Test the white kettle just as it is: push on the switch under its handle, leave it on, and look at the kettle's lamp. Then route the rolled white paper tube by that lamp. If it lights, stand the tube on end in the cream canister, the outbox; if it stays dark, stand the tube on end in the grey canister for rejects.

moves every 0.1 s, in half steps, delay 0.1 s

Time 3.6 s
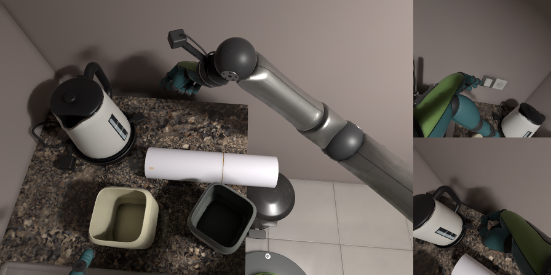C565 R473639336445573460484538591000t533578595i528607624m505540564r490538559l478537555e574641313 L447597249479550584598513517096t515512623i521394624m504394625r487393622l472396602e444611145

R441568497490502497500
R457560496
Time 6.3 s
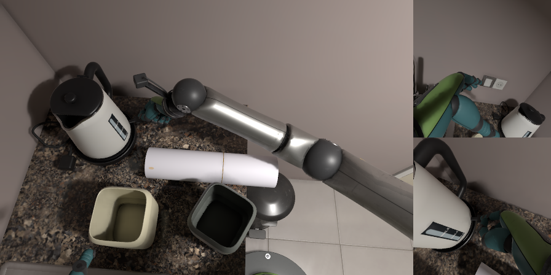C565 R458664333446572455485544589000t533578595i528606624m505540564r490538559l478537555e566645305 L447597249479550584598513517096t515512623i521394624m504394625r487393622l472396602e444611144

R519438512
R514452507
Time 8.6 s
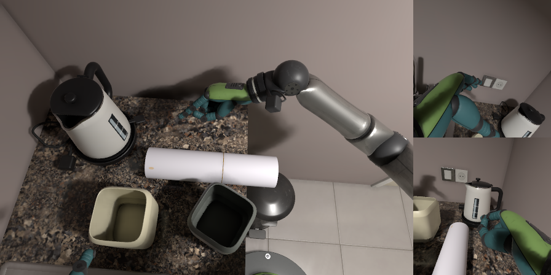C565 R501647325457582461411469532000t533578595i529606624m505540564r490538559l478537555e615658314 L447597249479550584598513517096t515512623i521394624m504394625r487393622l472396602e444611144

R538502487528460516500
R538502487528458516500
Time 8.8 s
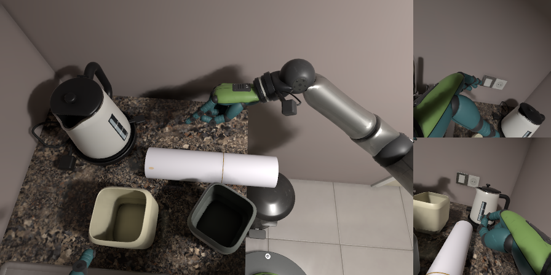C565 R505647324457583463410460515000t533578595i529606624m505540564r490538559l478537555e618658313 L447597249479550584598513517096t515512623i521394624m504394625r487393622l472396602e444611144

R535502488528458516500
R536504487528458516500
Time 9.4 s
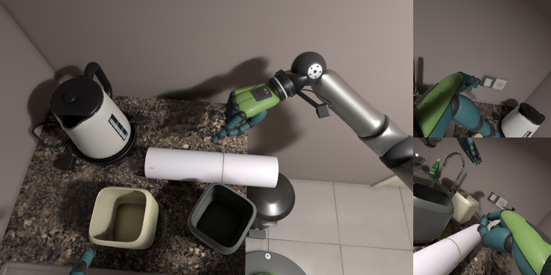C565 R517648320456585470423448464000t533578595i529606624m505540564r490538559l478537555e621659313 L447597249479550584598513517096t515512623i521394624m504394625r487393622l472396602e444611144

R536506487526458515500
R537506485526460515500
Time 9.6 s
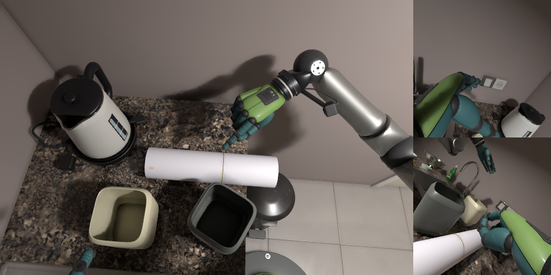C565 R522649318455585473436448443000t533578595i529606624m505540564r490538559l478537555e622659313 L447597249479550584598513517096t515512623i521394624m504394625r487393622l472396602e444611144

R538508486528460516500
R538510486528458516500
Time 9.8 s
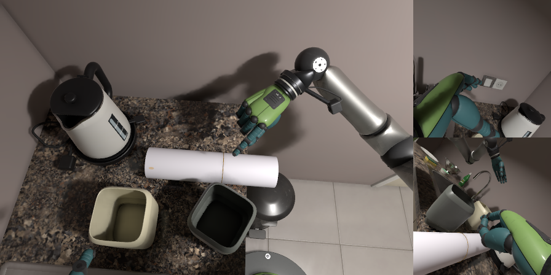C565 R526650317454585475449451429000t533578595i529606624m505540564r490538559l478537555e623659313 L447597249479550584598513517096t515512623i521394624m504394625r487393622l472396602e444611144

R537512485528458516500
R536516482528458516500
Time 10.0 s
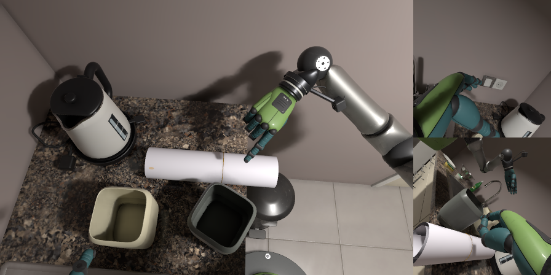C565 R530651315452584476464456417000t533578595i529606624m505540564r490538559l478537555e623658313 L447597249479550584598513517096t515512623i521394624m504394625r487393622l472396602e444611144

R533520483526460515500
R525522486519470512500
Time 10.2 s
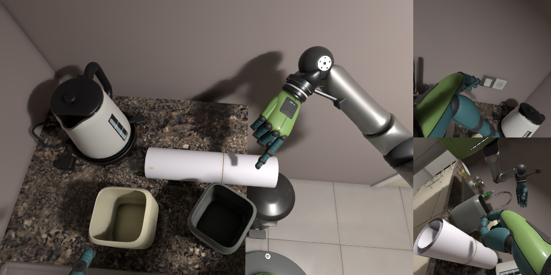C565 R534653314450583478481464409000t533578595i529606624m505540564r490538559l478537555e624659313 L447597249479550584598513517096t515512623i521394624m504394625r487393622l472396602e444611144

R515522487513482506500
R506516492
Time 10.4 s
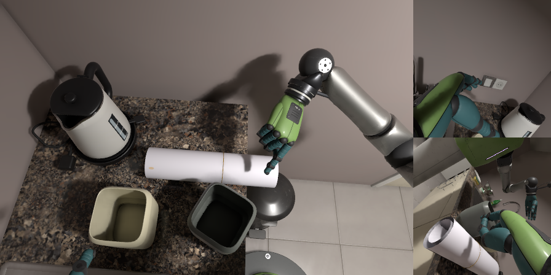C565 R536655312448583478491469405000t533578595i529606624m505540564r490538559l478537555e625659312 L447597249479550584598513517096t515512623i521394624m504394625r487393622l472396602e444611144

R501506498500498500500
hold
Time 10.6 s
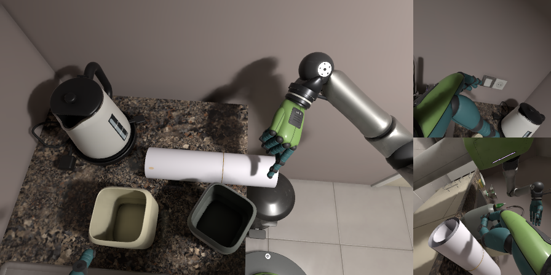C565 R537657311448583479493471405000t533578595i529606624m505540564r490538559l478537555e625660312 L447597249479550584598513517096t515512623i521394624m504394625r487393622l472396602e444611144

R500500500500500500500
Ri500506497
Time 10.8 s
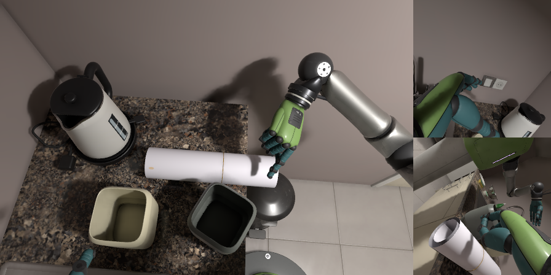C565 R537657311448583478493471405000t533578595i529606624m505540564r490538559l478537555e625660312 L447597249479550584598513517096t515512623i521394624m504394625r487393622l472396602e444611144

Rt500492510i500510495m500500505r500500501
Rt499463528i497515491m500508527r500499515l500499505
Rt491419528i495518487m499538548r498520546l499503530
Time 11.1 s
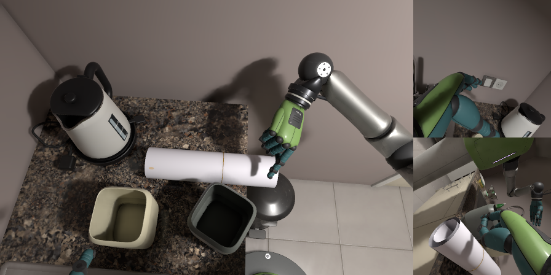C565 R537657311448583478493471405000t533574600i528610623m505540567r490538559l478537555e625660312 L447597249479550584598513517096t515512623i521394624m504394625r487393622l472396602e444611144

Rt485402506i494517487m499574542r496565554l495537550
Rt486423490i495511489m499582518r496593529l491580530
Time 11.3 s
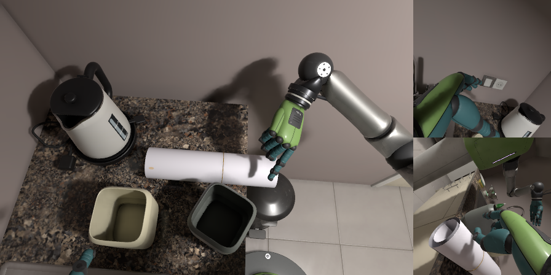C565 R537657311448583478493471405048t529527626i524622616m505558603r489542590l479535573e625660312 L447597249479550584598513517096t515512623i521394624m504394625r487393622l472396602e444611144

Rt489455481m500556497r499575501l491583500
Rt495482488i499502497m500525492r501537488l495554480
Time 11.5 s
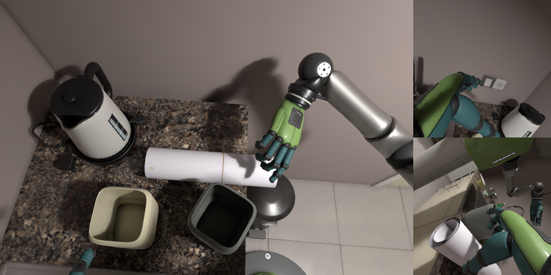C565 R537657311448583478493471405096t519475616i521629609m504616615r486610615l471591605e625660312 L447597249479550584598513517096t515512623i521394624m504394625r487393622l472396602e444611144

Rm500507496r501511493l500517487
Rt500498497l501505494
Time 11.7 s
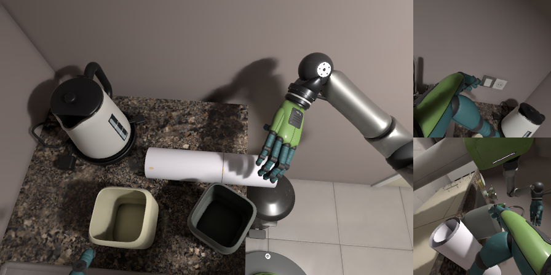C565 R537657311448583478493471405096t516464608i521630607m504629609r487629606l468622587e625660312 L447597249479550584598513517096t515512623i521394624m504394625r487393622l472396602e444611144

Rl501502497
Rt505500499
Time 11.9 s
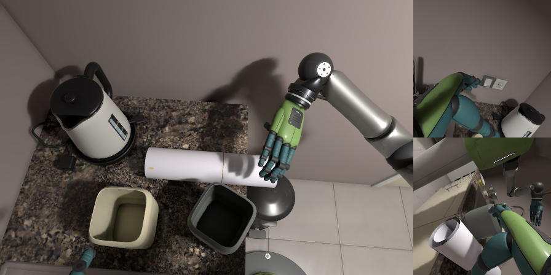C565 R537657311448583478493471405096t516463608i521630607m504630608r487631604l470623586e625660312 L447597249479550584598513517096t515512623i521394624m504394625r487393622l472396602e444611144

R498504499t499503502i500497503m500497503r500497503l501497504
R493520496t498508507i500492507m500492507r500491508l502492508
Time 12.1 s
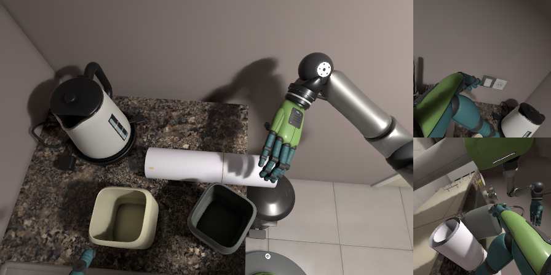C565 R537657311448583478493471405096t518464607i521630607m504630608r487631604l470623586e625660312 L447597249479550584598513517096t515512623i521394624m504394625r487393622l472396602e444611144

R486540493t497512510i500489510m500488510r500488510l502489511
R481558488t499511508i500488509m500488509r500488509l501494505
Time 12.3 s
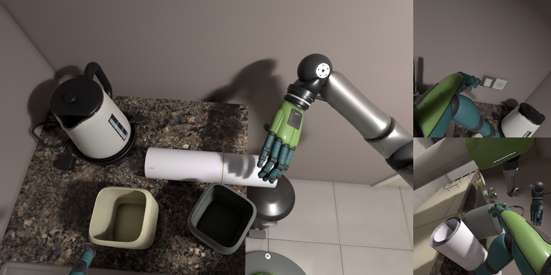C565 R536658311448583478493471405096t516466609i521627610m504627611r487628607l471620590e625660311 L447597249479550584598513517096t515512623i521394624m504394625r487393622l472396602e444611144

R480566486t500509505i500494505m500494504r500494504l500496503
R480560486500498500500t500505503i500493504m500494504r500495504l500498501
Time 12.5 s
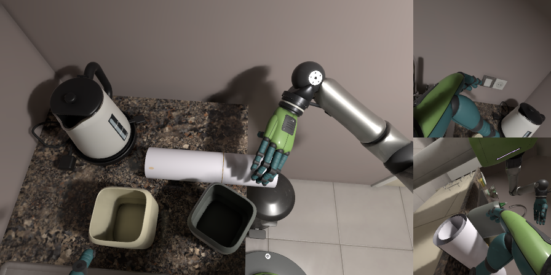C565 R533666310448583478493470405096t515475616i521617617m504618619r487618615l472613596e624664308 L447597249479550584598513517096t515512623i521394624m504394625r487393622l472396602e444611144

R486548488t500504502r500496502
R491536491t500501501i500496502m500498501r500497502l500499501
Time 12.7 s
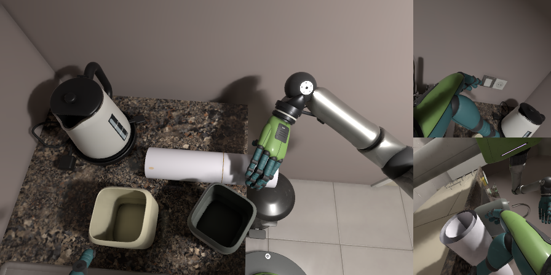C565 R531672308448583478494470405096t515479618i521615619m504615620r487616616l472611597e623666306 L447597249479550584598513517096t515512623i521394624m504394625r487393622l472396602e444611144

R495522493t500511503i500489504m500493502
R497508496t500497498i501500500m499500500
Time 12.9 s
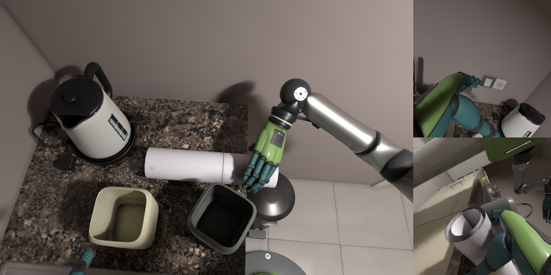C565 R530676307448583478494470405096t515480619i521612620m504614621r487614617l472611597e623667306 L447597249479550584598513517096t515512623i521394624m504394625r487393622l472396602e444611144

R498502499t500503501i500498501m500498501
Rt500514503i500495501m500497500
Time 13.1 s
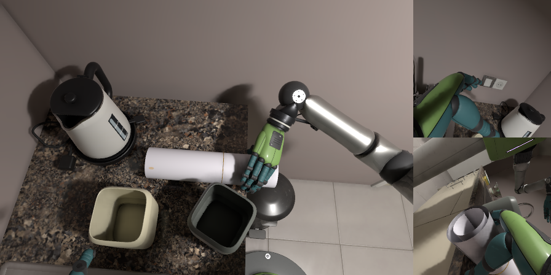C565 R530677307448583478494470405096t515483620i521609622m504611622r487614618l472611597e623667305 L447597249479550584598513517096t515512623i521394624m504394625r487393622l472396602e444611144

Rt500499500i500501500m500501500
Rt500497500i500501500m500499501r500497502l500497503
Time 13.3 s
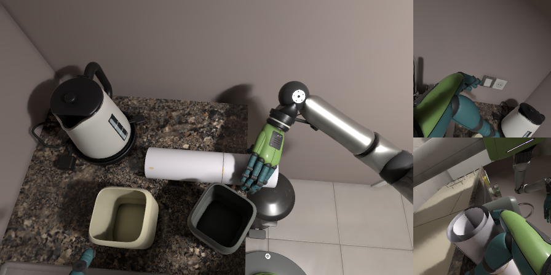C565 R530677307448583478494470405096t515490622i521606623m504609622r487614618l472611597e623667305 L447597249479550584598513517096t515512623i521394624m504394625r487393622l472396602e444611144

Rt500495500i500502500m500498502r500495503l500495504
Rt500502502i500498502m500496503r500495503
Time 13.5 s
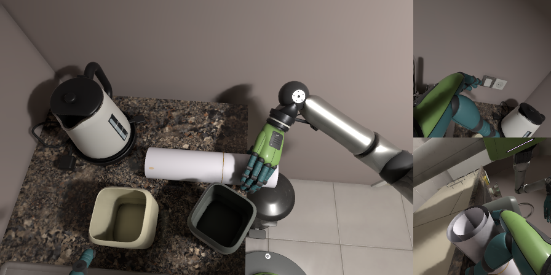C565 R530677307448583478494470405096t515484621i521609622m504611623r487613619l472610599e623667305 L447597249479550584598513517096t515512623i521394624m504394625r487393622l472396602e444611144

Rt500505502i500497502m500496502r500494502l500495503
Rt500505502i500496502m500496501r500494501l500495503
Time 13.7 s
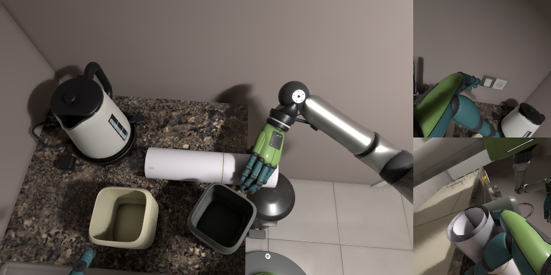C565 R530676307448583478494470405096t515486622i521608623m504608625r487609620l472606601e623667305 L447597249479550584598513517096t515512623i521394624m504394625r487393622l472396602e444611144

Rt500505502i500494502m500495501r500495501
Rt500503501m500495500r500495501l500499501
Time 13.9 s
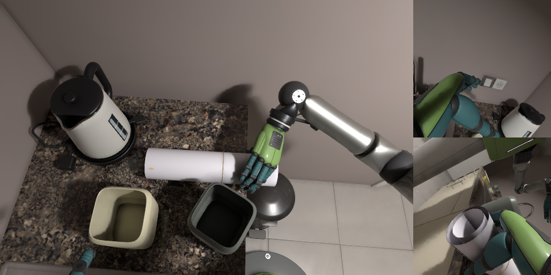C565 R530676307448583478494470405096t515489623i521606624m504605625r487605621l472603603e623667305 L447597249479550584598513517096t515512623i521394624m504394625r487393622l472396602e444611144

Rt500498499i500502499m500495500r500494500
Rt500497499i500503499m500495500l500499500
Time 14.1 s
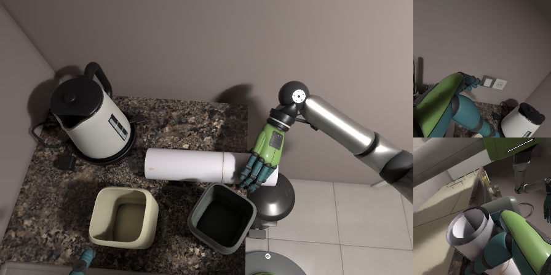C565 R530676307448583478494470405096t515490624i521603625m504602625r488603622l472602603e623667306 L447597249479550584598513517096t515512623i521394624m504394625r487393622l472396602e444611144

Rm500495500r500495500l501497502
Ri500502499m500495500r500495500l501496502
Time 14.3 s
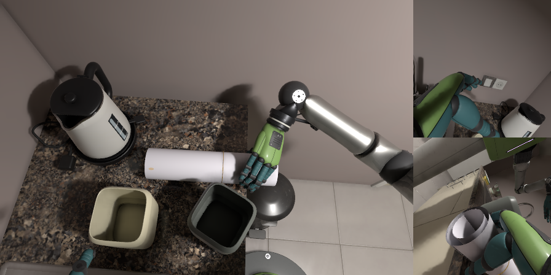C565 R530676307448583478494471405096t515488623i521606624m504599625r488599621l472601604e623667306 L447597249479550584598513517096t515512623i521394624m504394625r487393622l472396602e444611144

Rm500495500r500494500l500495502
Rm500495500r500495500l500497501
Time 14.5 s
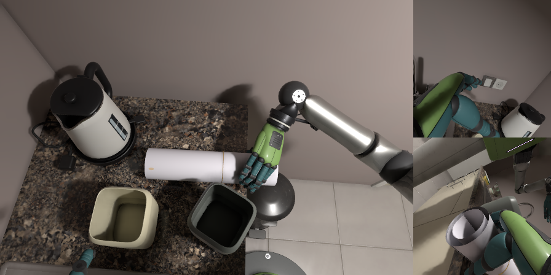C565 R530676307448583478494471405096t515487623i521606624m504597625r488597622l472599605e623667306 L447597249479550584598513517096t515512623i521394624m504394625r487393622l472396602e444611144

Rt500504501i500499500m500499500r500502500l500499500
Rt500516504i500493502m500497500
